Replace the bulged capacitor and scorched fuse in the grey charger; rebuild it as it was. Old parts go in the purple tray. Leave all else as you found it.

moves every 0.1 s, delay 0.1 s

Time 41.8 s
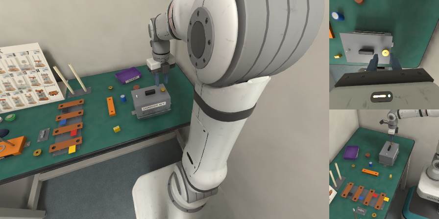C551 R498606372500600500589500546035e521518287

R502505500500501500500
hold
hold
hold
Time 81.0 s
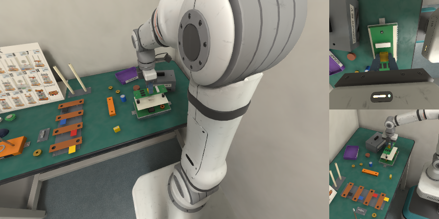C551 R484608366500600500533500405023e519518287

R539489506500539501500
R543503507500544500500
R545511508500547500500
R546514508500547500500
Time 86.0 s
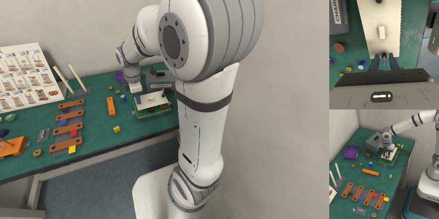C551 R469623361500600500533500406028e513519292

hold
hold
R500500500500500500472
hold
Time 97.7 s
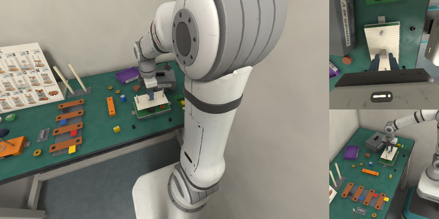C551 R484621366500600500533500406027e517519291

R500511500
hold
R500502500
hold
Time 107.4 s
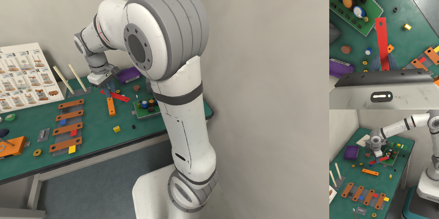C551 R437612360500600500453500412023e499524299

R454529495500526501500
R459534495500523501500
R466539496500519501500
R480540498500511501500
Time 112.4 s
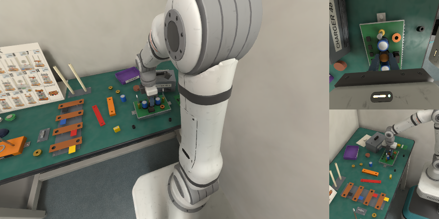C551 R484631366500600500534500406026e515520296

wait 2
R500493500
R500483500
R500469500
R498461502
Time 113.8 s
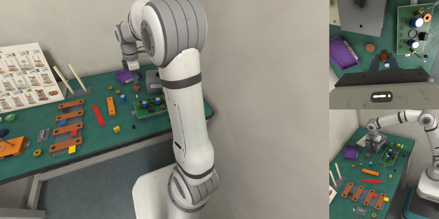C551 R462615392501600500534499406026e505527312

R465501541
R465501540
R465502540
R466502540500501501500
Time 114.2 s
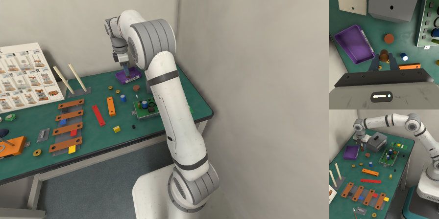C551 R447615409501600499534499406026e494539328

R467504539
R469506536
R479514524
R490522511
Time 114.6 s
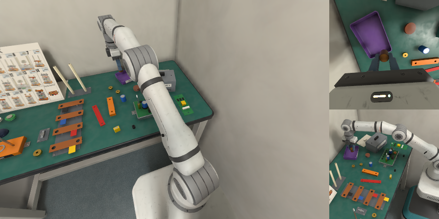C551 R433618425500600499533499406026e482561345

R498516503
hold
hold
hold
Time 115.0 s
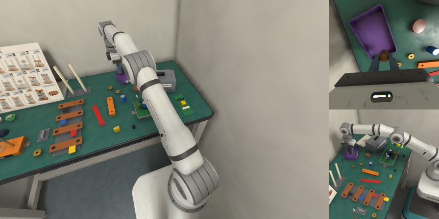C551 R432623427500600499533499406026e480567348

hold
hold
R504508505
R507517510501500500500
R506524508
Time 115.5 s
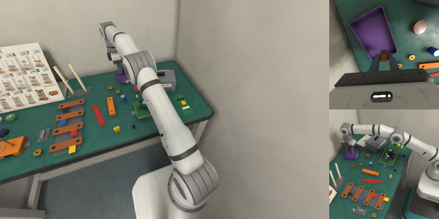C551 R433625428500600500533500406026e480567348

R502524502
R500520500
R500514500
R500507500
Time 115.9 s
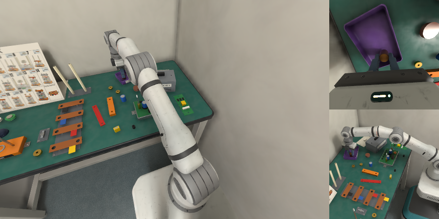C551 R434635430500600500533500406026e481569349

hold
hold
R500501499
R500502499
hold
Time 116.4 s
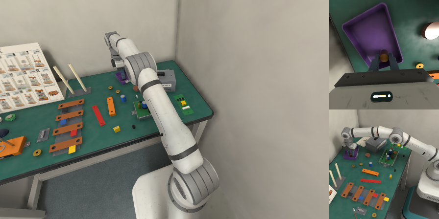C551 R434636430500600500533500406026e481569350

R499502500
hold
hold
R500502500500500500510
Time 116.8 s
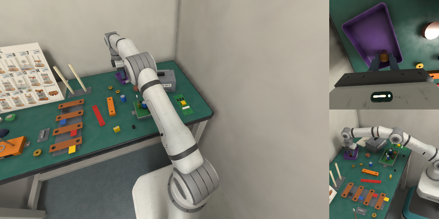C551 R434636430500600500533500406026e480569350

R500502500500500500509
hold
hold
R500497500
R500485500
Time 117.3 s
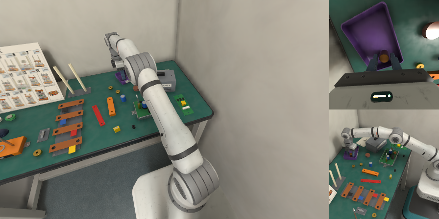C551 R434637430500600500533500406035e480569350

R500472498
R502464487
R504466474
R506481460
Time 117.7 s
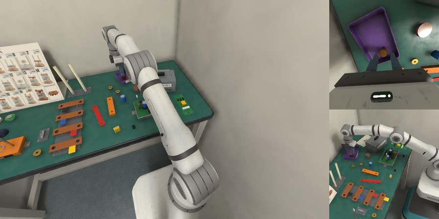C551 R434627427500600500533500406035e481565347

R508500450
R510509445
R510510444
R509510445
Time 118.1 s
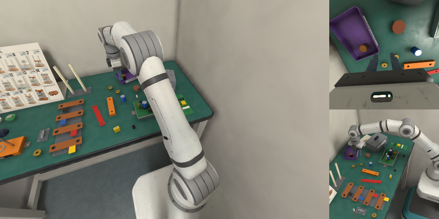C551 R437624408500600501533501406035e487545332

R508510446499500500500
R508508455
R506506466
R503504482
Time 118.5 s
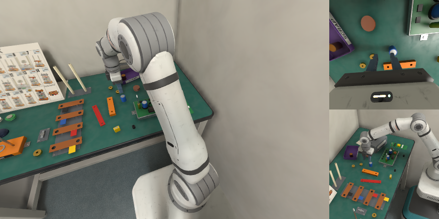C551 R441628386500600501533501406035e492533317

R501501494
hold
R500500500
R500501499
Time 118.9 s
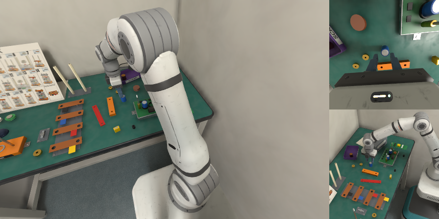C551 R442629381500600500533500406035e493531314

R502507499
R504514499
R504518499
R501517499
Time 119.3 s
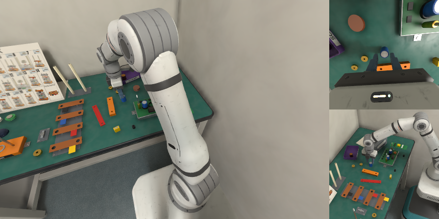C551 R443632381500600500533500406035e493532315

R500510500
R500503500
hold
R500500500500500500465
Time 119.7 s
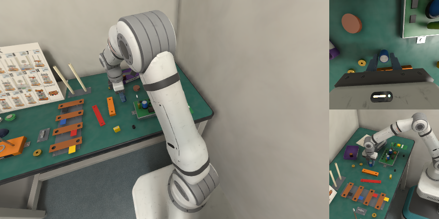C551 R443637381500600500533500406035e492533317

hold
hold
hold
hold
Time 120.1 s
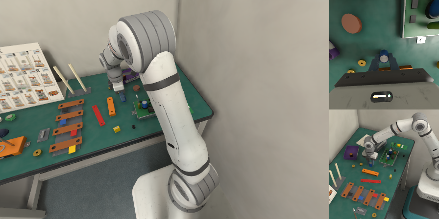C551 R443637381500600500533500406026e492533317

hold
R500489500
R503478499
R516470494
R531469489
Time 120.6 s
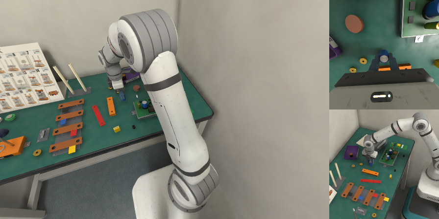C551 R443633380500600500533500406026e493531315

R542470485
R547473484
R548475483
R549476483
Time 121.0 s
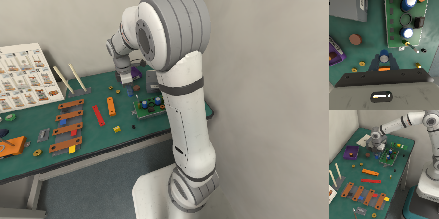C551 R459620375499600500533501406026e506523304

R549481483
R547490483
R533515488
R517537495
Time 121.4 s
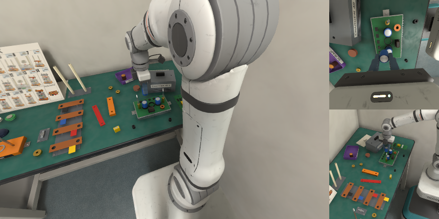C551 R480613368499600500533501406026e517519290

R505541500
R501529500
R500514499
hold
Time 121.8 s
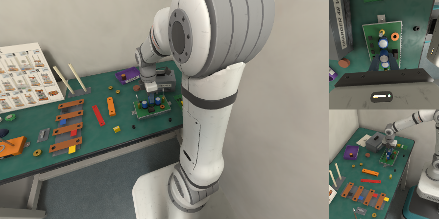C551 R484627366500600500533500406026e516519294

hold
hold
R500504500
R500508500
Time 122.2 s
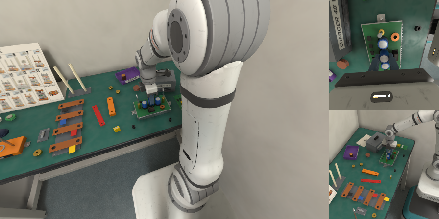C551 R484628366500600500533500406026e516520294

R500509500
R500508500
hold
R500502500
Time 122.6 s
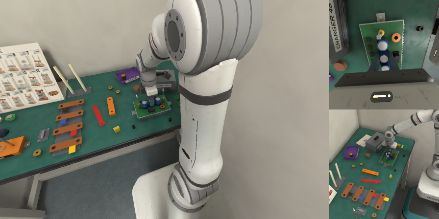C551 R484631366500600500533500406026e515520296

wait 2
R500502500500499500510
R500502500500499500509
R500502500500500500500
R500501500
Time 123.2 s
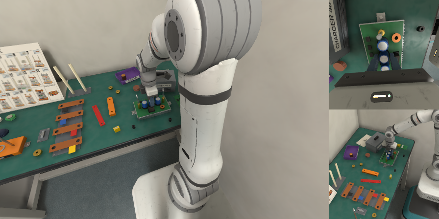C551 R484632366500600500534500406036e515520296

R500494500
R500484500
R500474496
R501466490
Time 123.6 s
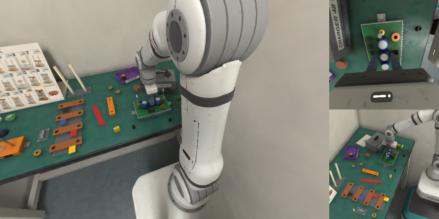C551 R484627366500600500534500406035e516520295

R501474483
R501497475
R500515477500500500487
R500521488
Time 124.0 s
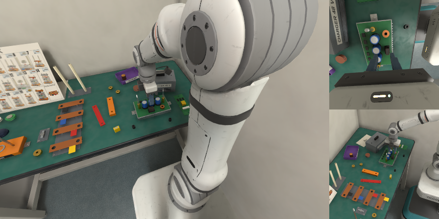C551 R484621358500600500534500406035e519518285

R500517497
R500509500
hold
hold
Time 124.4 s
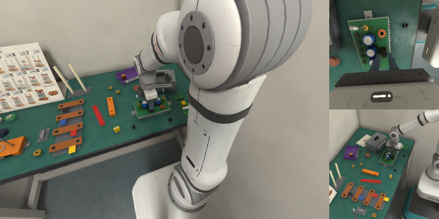C551 R484627356500600500534500406022e519518286

hold
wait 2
R500506500
R500512500
R500514501
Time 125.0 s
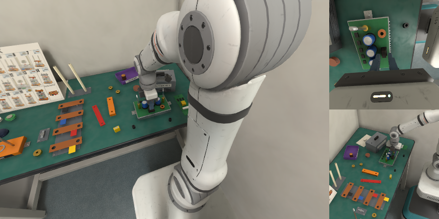C551 R484628356500600500534500406022e519518286

R500512501
R500508500
hold
hold
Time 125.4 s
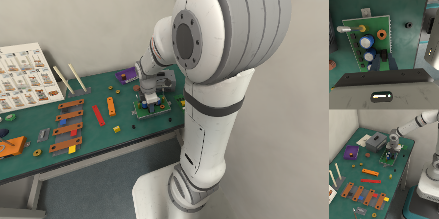C551 R484633356500600500533500406022e517518289

R500499500500500500478
hold
R500500500
hold
hold
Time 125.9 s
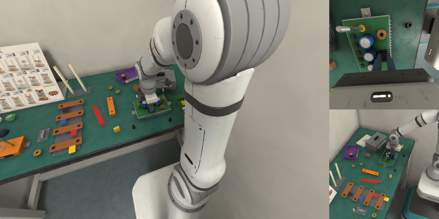C551 R484633356500600500533500406013e517518289

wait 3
R500495500
R500490500
R501487500
R500489500
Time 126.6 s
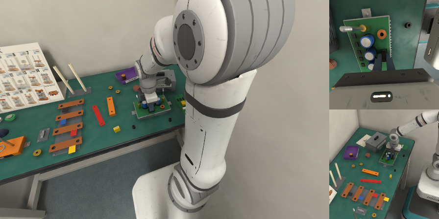C551 R484631356500600500533500406012e518518288

R500493500
hold
hold
hold
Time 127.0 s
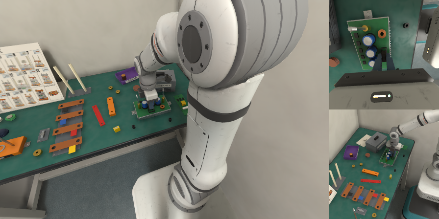C551 R485628356500600500534500406012e519518286

R500487500
R500473501
R497461506
R493460515
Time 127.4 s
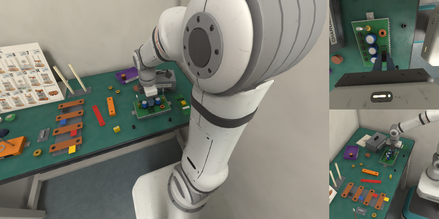C551 R484620357500600500534500406012e520518284

R486475529
R480493541
R477506548
R477509548500500500500
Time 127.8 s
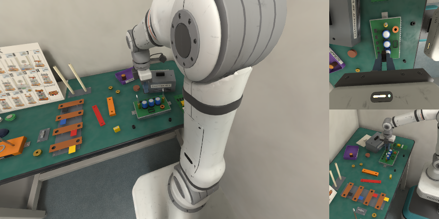C551 R478612370500600500534500406012e517519290

R477510547
R477510548
R477510548
R478510547
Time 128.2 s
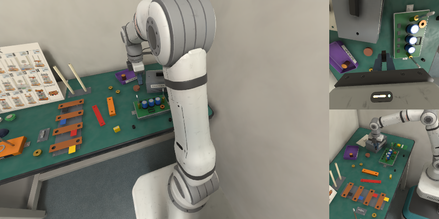C551 R468616391500600499534499406012e507525310

R478510547
R478510547
R477510547
R477510547
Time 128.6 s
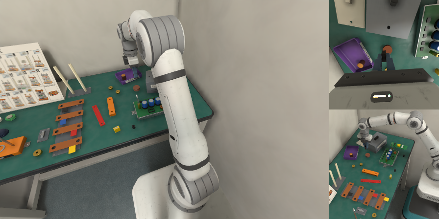C551 R458620411500600499534499406012e498537328

R478510547
R479509545
R482507537
R486505527
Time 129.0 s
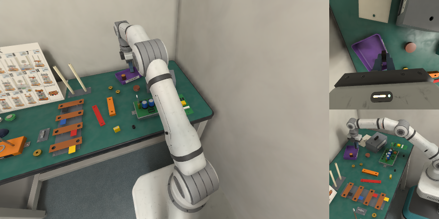C551 R449624430500600499534499406012e490557346

R493502515
hold
hold
hold
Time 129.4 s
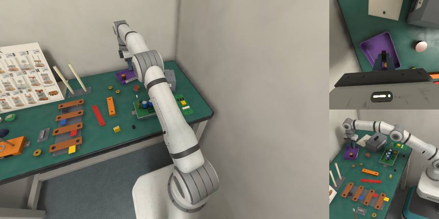C551 R446625436500600500534500406012e487568353

R500510500
R500520500
R500525500
R500522500
